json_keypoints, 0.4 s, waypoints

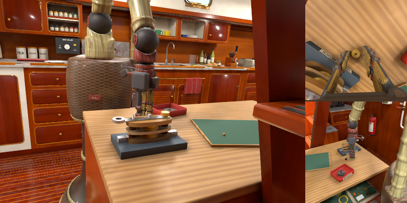R 550 229 28, 0 0 -100, -89 46 0, 41. Base. Camera 1246 190 285, -96 10 -25, 9 99 6
{"arm": {"points": [549.6, 228.8, 147.8, 576.8, 214.7, 27.9, 523.0, 242.8, 27.7]}, "base": [0.0, 0.0, 0.000]}

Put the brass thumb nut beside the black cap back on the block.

{"arm": {"points": [550.1, 229.4, 148.5, 566.9, 220.2, 28.6, 534.4, 237.2, 28.4]}, "base": [0.5, 0.1, 0.000]}
